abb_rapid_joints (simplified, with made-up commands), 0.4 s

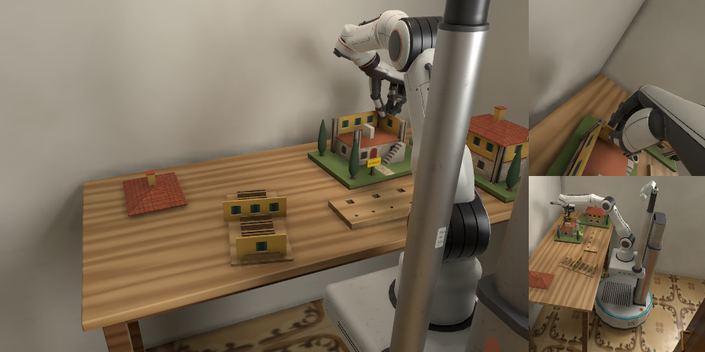R joints 13 29 75 -68 82 65, 688 -291 141, -1 -10 -99, 6 -99 10, 1, tips 21 55 176, 34 77 178, 9 77 178, -14 61 80, -31 57 74. Torso joints 374. Base. Camera -460 531 621, 84 -29 -46, -34 -94 -3
MoveAbsJ [12.6,29.3,75.4,-68.1,81.8,64.8], v10, fine, tool0;
g_MoveTo 0.7;
Set_thumb [20.7,55.0,176.3];
Set_index [33.8,76.7,177.9];
Set_middle [8.7,77.1,177.7];
Set_ring [-14.1,61.5,80.0];
Set_little [-30.9,57.5,74.1];
Set_torso [374.2];
Set_base [0.0,0.0,0.0];

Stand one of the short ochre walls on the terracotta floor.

MoveAbsJ [12.6,29.3,75.4,-68.1,81.8,64.9], v10, fine, tool0;
g_MoveTo 6.7;
Set_thumb [20.6,51.8,176.6];
Set_index [34.0,80.5,178.0];
Set_middle [8.7,80.9,177.9];
Set_ring [-14.3,61.7,79.4];
Set_little [-30.4,58.6,74.1];
Set_base [0.1,0.0,0.0];
